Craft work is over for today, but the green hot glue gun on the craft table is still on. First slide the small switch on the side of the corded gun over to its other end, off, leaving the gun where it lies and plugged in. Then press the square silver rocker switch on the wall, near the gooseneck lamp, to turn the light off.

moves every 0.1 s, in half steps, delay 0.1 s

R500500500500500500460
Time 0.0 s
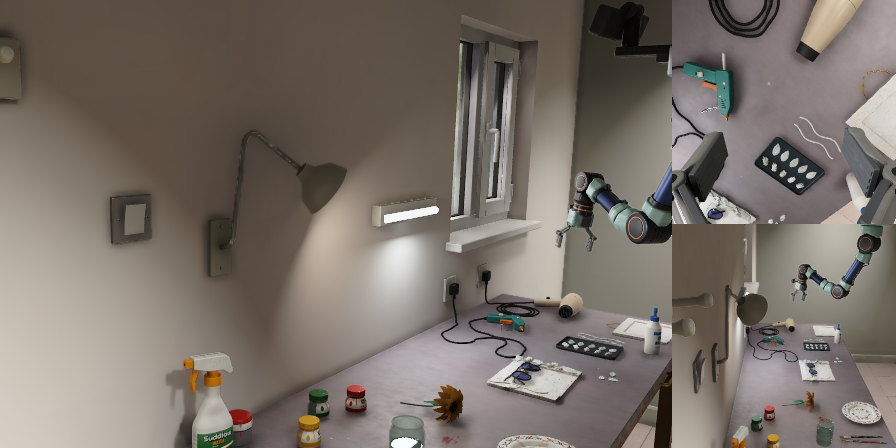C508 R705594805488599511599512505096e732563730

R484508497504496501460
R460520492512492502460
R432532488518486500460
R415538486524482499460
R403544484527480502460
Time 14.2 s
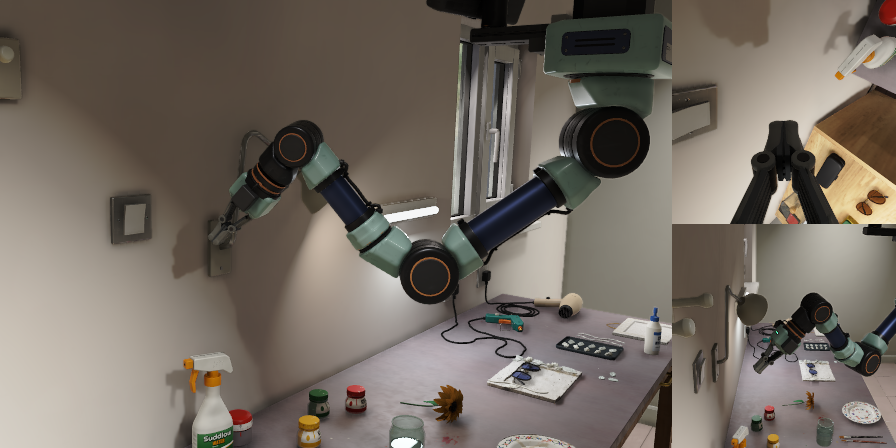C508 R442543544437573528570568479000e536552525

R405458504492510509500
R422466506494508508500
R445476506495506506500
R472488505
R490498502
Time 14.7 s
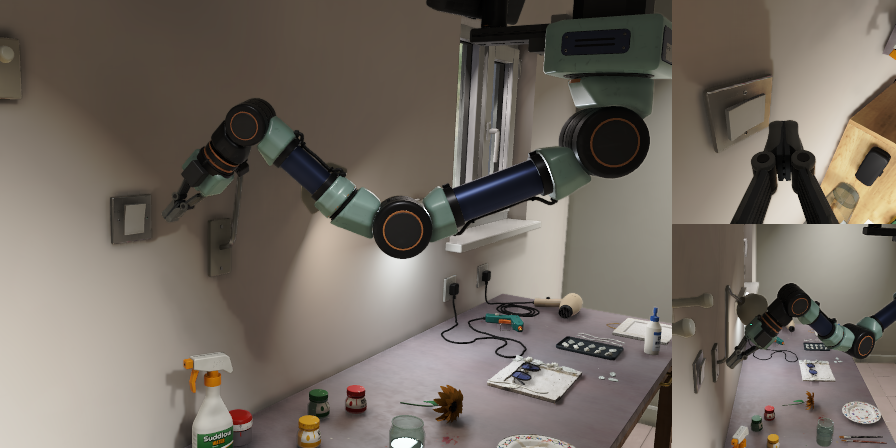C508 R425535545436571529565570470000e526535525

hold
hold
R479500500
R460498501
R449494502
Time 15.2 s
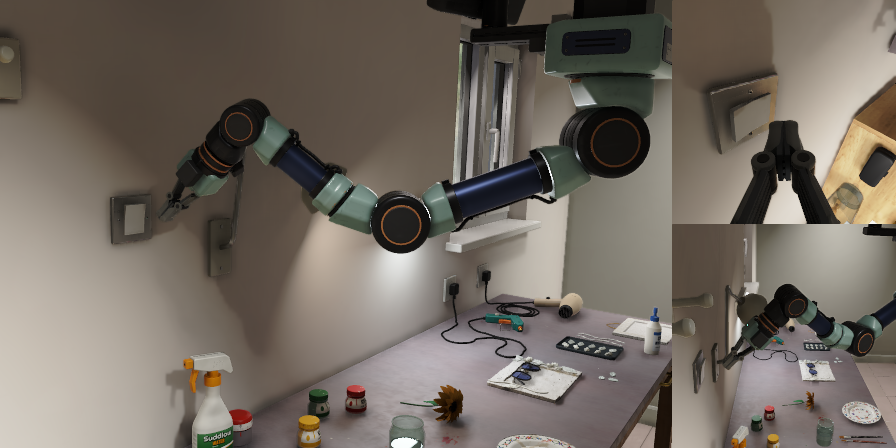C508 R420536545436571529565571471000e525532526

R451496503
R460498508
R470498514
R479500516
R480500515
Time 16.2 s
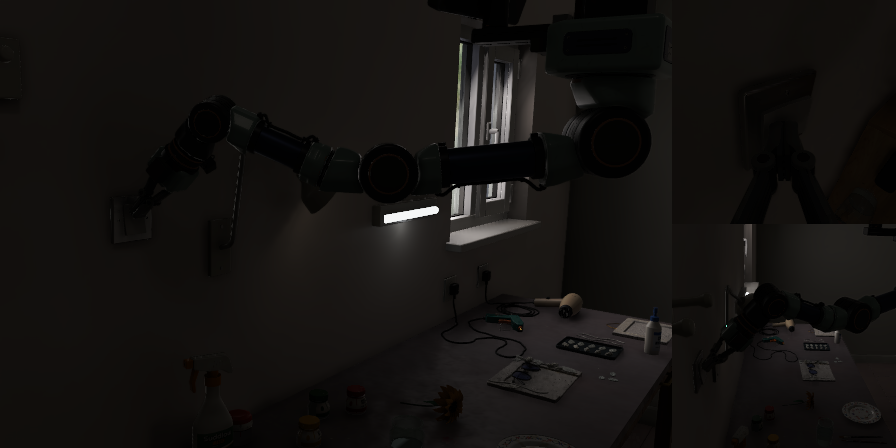C508 R410535549437572529565570470000e520514527

R501500498
R522500487502500501540
R547500474502500501540
R571504465500498500540
R579504465500498500540
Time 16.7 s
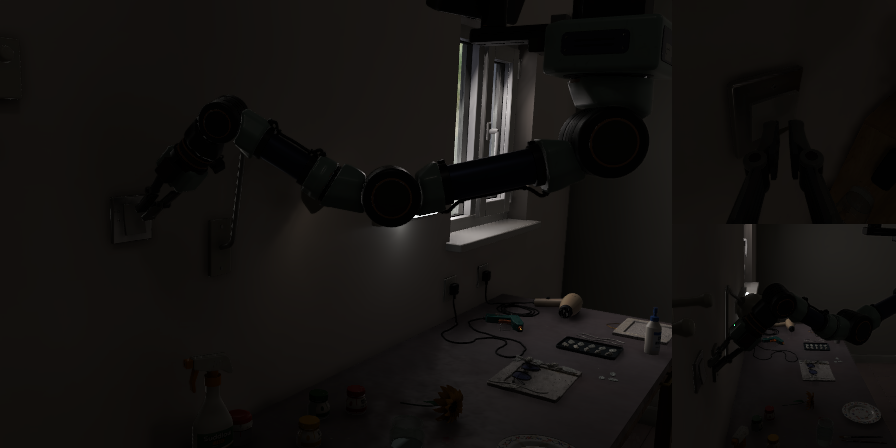C508 R418535544436571529564571470021e524529525

R575502466500500500540
R568502468500500500540
R559502473500500497540
R546502479500500497533
R534500484
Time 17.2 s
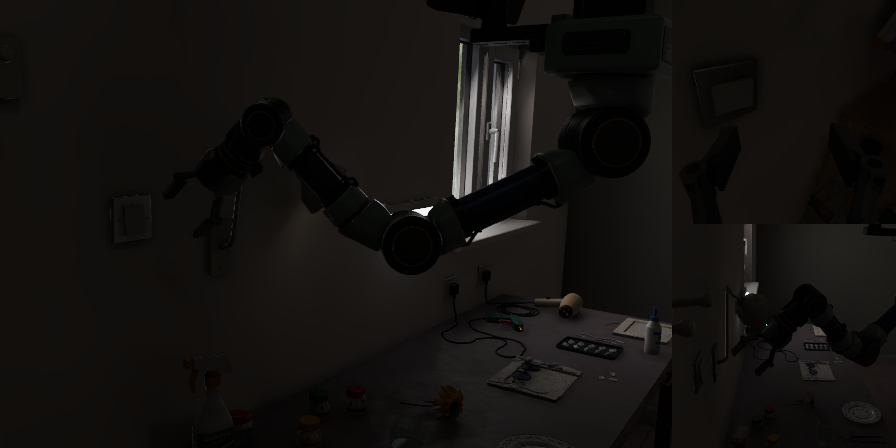C508 R434535537435571529564571471091e530543521

R520502491
hold
hold
hold
hold
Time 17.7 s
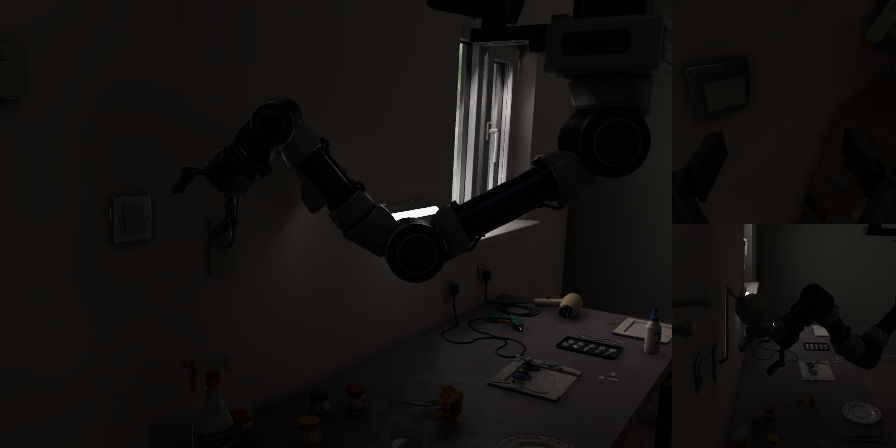C508 R437535536436571529565570471096e531545520

hold
hold
hold
hold
hold
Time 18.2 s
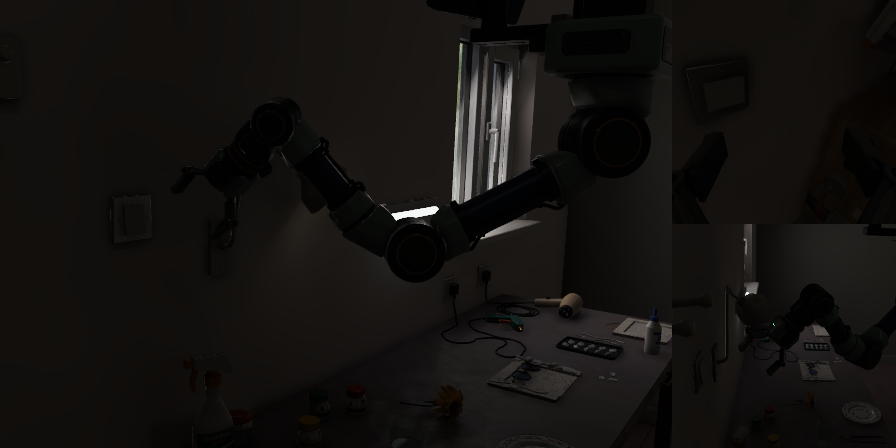C508 R437535536436571529565570471096e531545520

done
